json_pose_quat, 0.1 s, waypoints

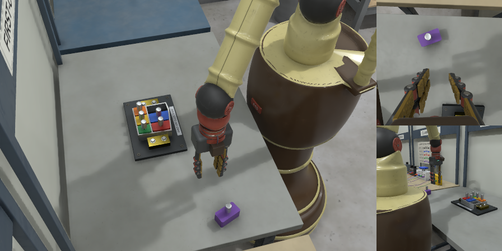R 523 236 947, -1 -1 -100, 99 -13 0, 44. Camera 847 754 1866, -29 -57 -77, -90 44 0
{"arm": {"position": [0.523, 0.236, 0.947], "rotation": [0.003, 0.752, 0.659, -0.006], "gripper": 0.044}}

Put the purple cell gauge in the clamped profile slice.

{"arm": {"position": [0.514, 0.311, 0.936], "rotation": [-0.001, 0.754, 0.657, -0.003]}}
